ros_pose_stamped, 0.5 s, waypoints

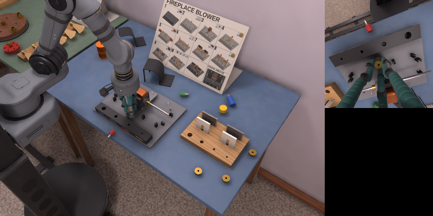R 345 -247 48, 0 1 -100, -40 92 0, 24. Base. Camera -144 -841 940, 49 43 -76, 62 -78 -3
pose: {position: {x: 0.3447, y: -0.2472, z: 0.0475}, orientation: {x: -0.203, y: 0.979, z: 0.003, w: 0.001}}
gripper: {position: 0.0243}
base: {forward: 0.0000, left: 0.0000, turn_left: 0.000}

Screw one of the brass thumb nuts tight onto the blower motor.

pose: {position: {x: 0.3443, y: -0.2474, z: 0.0476}, orientation: {x: 0.326, y: 0.945, z: 0.005, w: -0.003}}
gripper: {position: 0.0138}
